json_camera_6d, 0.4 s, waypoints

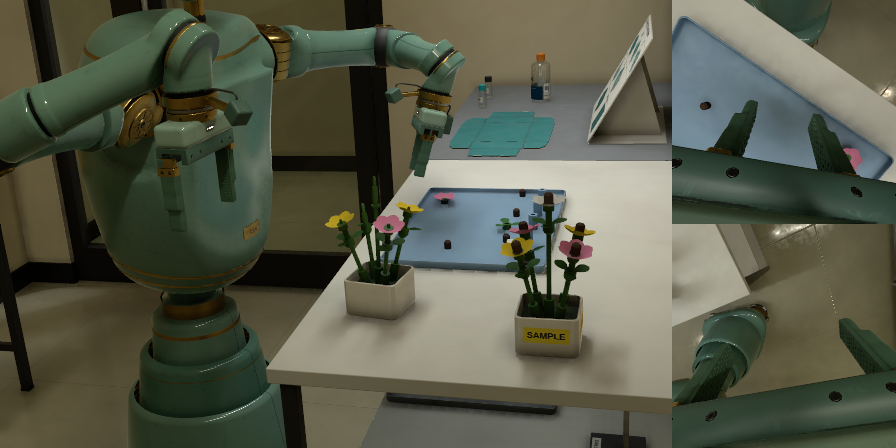R -173 -23 1246, 8 94 33, -42 33 -84, 110. L 162 -113 1892, -20 95 25, -6 -26 96, 55. Base. Camera 1457, -8 -94 -33
{"right": {"position": [-0.173, -0.023, 1.246], "rotation": [0.903, 0.073, -0.423, -0.422, 0.329, -0.845], "gripper": 0.110}, "left": {"position": [0.162, -0.113, 1.892], "rotation": [-0.978, -0.182, -0.106, -0.056, -0.261, 0.964], "gripper": 0.055}, "base": [0.000, 0.000, 0.000]}

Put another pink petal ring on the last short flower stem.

{"right": {"position": [-0.173, -0.023, 1.246], "rotation": [0.903, 0.072, -0.423, -0.422, 0.328, -0.845], "gripper": 0.110}, "left": {"position": [0.231, -0.093, 2.041], "rotation": [-0.933, -0.327, 0.151, 0.262, -0.327, 0.908], "gripper": 0.055}, "base": [0.000, 0.000, 0.000]}
